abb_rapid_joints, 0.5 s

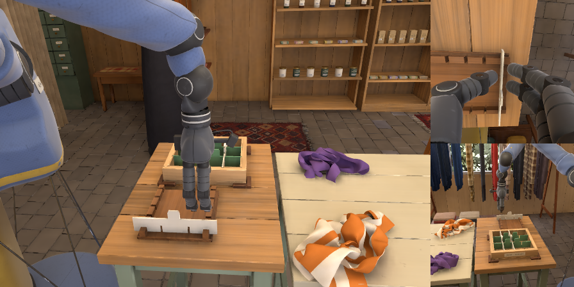R joints 10 121 -22 131 -67 14 -110, 415 -624 106, -3 -7 -100, -57 -82 8, 13, tips 0 -19 176, 15 17 178, -15 17 178. Torso joints 553. Camera 159 -1190 549, 42 79 -44, 88 -48 -3
MoveAbsJ [10.5,121.2,-21.7,131.1,-66.6,14.3,-110.0], vmax, fine, tool0;
g_MoveTo 13.4;
Set_thumb [0.0,-18.7,176.1];
Set_index [15.2,17.2,177.9];
Set_middle [-15.2,17.1,177.8];
Set_torso [553.0];

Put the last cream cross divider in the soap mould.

MoveAbsJ [10.3,121.0,-22.4,131.2,-66.3,13.1,-110.9], vmax, fine, tool0;
g_MoveTo 13.0;
Set_thumb [0.0,-17.9,176.1];
Set_index [15.2,17.3,177.9];
Set_middle [-15.2,17.3,177.8];
